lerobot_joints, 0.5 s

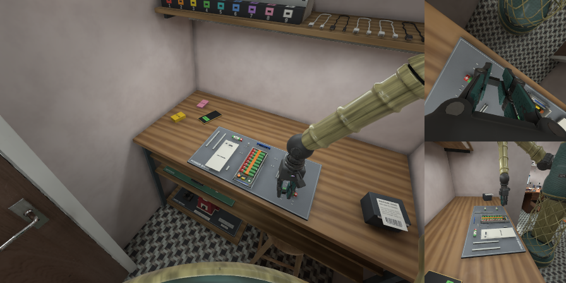R joints 131 36 9 123 -71 -33 -116, 555 -329 97, -11 2 -99, 28 96 -1, 25. Torso joints 794. Base. Camera 133 -7 796, 72 -5 -69, -7 -100 0
{"j1.pos": 130.6, "j2.pos": 35.8, "j3.pos": 9.0, "j4.pos": 122.6, "j5.pos": -70.8, "j6.pos": -32.6, "j7.pos": -115.5, "grip.pos": 22, "t1.pos": 793.5, "forward.pos": 0.0, "left.pos": 0.0, "turn_left.pos": 0.0}

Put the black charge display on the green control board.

{"j1.pos": 124.2, "j2.pos": 27.8, "j3.pos": 18.9, "j4.pos": 113.8, "j5.pos": -60.9, "j6.pos": -34.1, "j7.pos": -104.6, "grip.pos": 12, "t1.pos": 793.6, "forward.pos": -0.1, "left.pos": 0.0, "turn_left.pos": 0.0}
